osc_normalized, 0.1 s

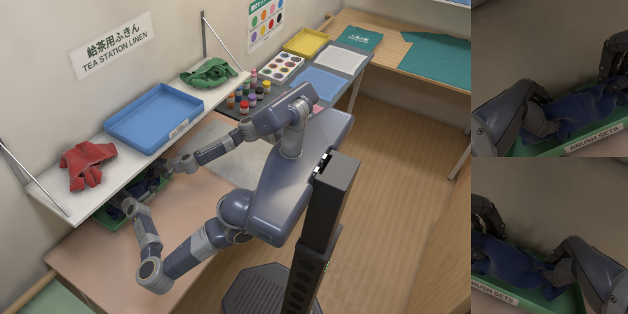R 663 35 64, 43 32 -84, 89 -4 44, 1, tips 15 32 125, 21 47 125, 3 48 126, -12 47 121, -28 49 109. L 666 172 62, 41 -31 -86, -90 3 -44, 33, tips 14 -13 125, 21 -61 126, 4 -61 125, -13 -61 123, -28 -56 109. Base. Camera -219 729 1279, 36 -59 -72, -85 -52 0

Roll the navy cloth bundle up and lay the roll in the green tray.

[-0.001, 0.000, -0.016, 0.000, 0.031, 0.000, 1.00, 0.000, 0.000, 0.000, 0.000, 0.000, 0.000, 0.000, 0.000, 0.000, 0.000, 0.000, 0.000, 0.000, 0.000, 0.000, 0.001, 0.002, -0.015, 0.000, 0.032, 0.000, 0.60, 0.000, 0.000, 0.000, 0.000, 0.000, 0.000, 0.000, 0.000, 0.000, 0.000, 0.000, 0.000, 0.000, 0.000, 0.000, 0.000, 0.000, 0.000]
